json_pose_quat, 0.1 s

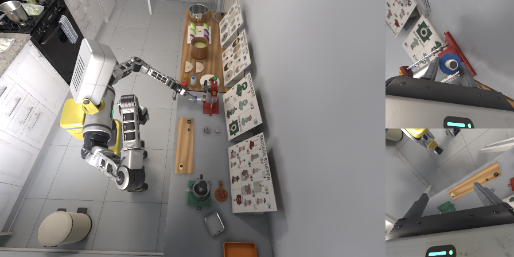R 260 -120 380, 0 1 -100, 50 87 1, 110. L 603 276 68, 80 -49 -35, 13 71 -70, 47. Base. Camera 436 -575 1161, 9 47 -88, 99 -14 3
{"right": {"position": [0.260, -0.120, 0.380], "rotation": [0.000, 0.258, 0.966, 0.003], "gripper": 0.110}, "left": {"position": [0.603, 0.276, 0.068], "rotation": [0.436, -0.118, 0.814, -0.364], "gripper": 0.047}, "base": [0.000, 0.000, 0.000]}

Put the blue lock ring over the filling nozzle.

{"left": {"position": [0.612, 0.275, 0.068], "rotation": [0.415, -0.157, 0.789, -0.426], "gripper": 0.037}}
